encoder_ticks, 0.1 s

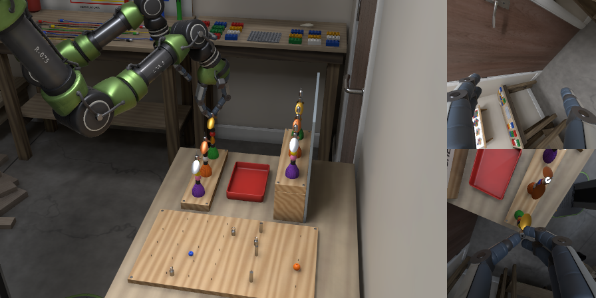R joints -26 20 89 -17 -77 -153, 590 -4 158, -7 0 -100, -100 4 7, 1, tips 0 -9 146, 12 11 147, -12 6 146. L joints 0 9 109 0 -102 0, 642 222 226, 83 0 -56, -56 0 -83, 126, tips 0 75 145, 12 -74 147, -12 -74 147. Torso joints 778. Base. Camera 126 -1176 826, 33 78 -53, 92 -40 -1
1754,2279,3059,1858,1174,310,1,0,-9,146,12,11,147,-12,6,146,2049,2147,3293,2049,884,2046,126,0,75,145,12,-74,147,-12,-74,147,778,0,0,2048

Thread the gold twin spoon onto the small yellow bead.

1754,2277,3052,1857,1183,314,0,0,-6,144,12,8,146,-12,6,146,2049,2147,3293,2049,884,2046,126,0,75,145,12,-74,147,-12,-74,147,778,0,0,2048
